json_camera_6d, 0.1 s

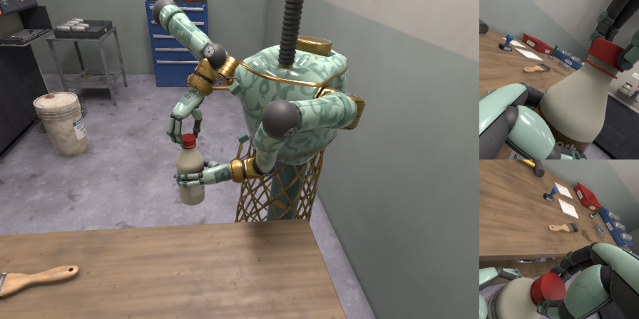R -128 -54 685, -4 80 59, -73 38 -57, 29, tips 13 18 104, 21 60 106, 6 60 105. L -134 27 748, -82 -14 56, 55 -48 69, 62, tips 12 -5 104, 17 -82 106, 3 -78 106. Camera 542, 4 -81 -59
{"right": {"position": [-0.128, -0.054, 0.685], "rotation": [0.682, 0.459, -0.569, -0.730, 0.381, -0.568], "gripper": 0.029, "thumb": [0.013, 0.018, 0.104], "index": [0.021, 0.060, 0.106], "middle": [0.006, 0.060, 0.105]}, "left": {"position": [-0.134, 0.027, 0.748], "rotation": [-0.170, -0.868, -0.466, 0.552, -0.476, 0.685], "gripper": 0.062, "thumb": [0.012, -0.005, 0.104], "index": [0.017, -0.082, 0.106], "middle": [0.003, -0.078, 0.106]}}

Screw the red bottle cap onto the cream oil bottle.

{"right": {"position": [-0.128, -0.054, 0.685], "rotation": [0.319, 0.573, -0.755, -0.947, 0.155, -0.282], "gripper": 0.014, "thumb": [0.018, 0.052, 0.090], "index": [0.018, 0.042, 0.100], "middle": [0.005, 0.043, 0.099]}, "left": {"position": [-0.134, 0.026, 0.748], "rotation": [-0.171, -0.869, -0.464, 0.551, -0.475, 0.686], "gripper": 0.047, "thumb": [0.017, -0.041, 0.097], "index": [0.017, -0.068, 0.108], "middle": [0.004, -0.062, 0.104]}}
